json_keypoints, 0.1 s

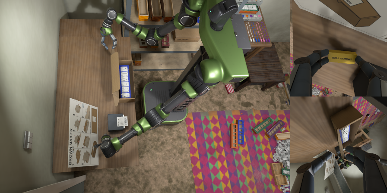R 569 -221 992, -20 78 -59, -91 8 41, 34, tips 0 -26 145, 12 25 147, -12 25 147. L 608 479 845, -6 8 -99, 25 -96 -10, 64, tips 0 50 145, 12 -31 147, -12 -32 147. Base. Camera 562 626 2367, -15 -31 -94, -99 9 13
{"right": {"points": [593.0, -314.6, 1063.4, 593.6, -223.1, 981.1, 544.4, -218.9, 1003.3], "thumb": [0.0, -26.1, 145.5], "index": [11.5, 25.2, 146.6], "middle": [-11.5, 25.0, 146.8]}, "left": {"points": [615.4, 468.9, 964.5, 618.2, 438.2, 841.1, 597.4, 519.2, 849.2], "thumb": [0.0, 49.5, 145.3], "index": [11.5, -31.5, 146.8], "middle": [-11.5, -31.6, 146.6]}, "base": [0.0, 0.0, 0.000]}

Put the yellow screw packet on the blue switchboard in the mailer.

{"right": {"points": [593.0, -314.7, 1063.3, 593.5, -223.2, 981.1, 544.5, -218.9, 1003.2], "thumb": [0.0, -25.8, 145.3], "index": [11.5, 24.6, 145.9], "middle": [-11.5, 25.4, 146.2]}, "left": {"points": [593.4, 475.3, 968.1, 597.9, 479.0, 843.3, 596.3, 545.0, 864.5], "thumb": [0.0, 35.3, 144.9], "index": [11.5, -19.6, 144.6], "middle": [-11.5, -19.9, 144.5]}, "base": [0.0, -0.1, 0.000]}
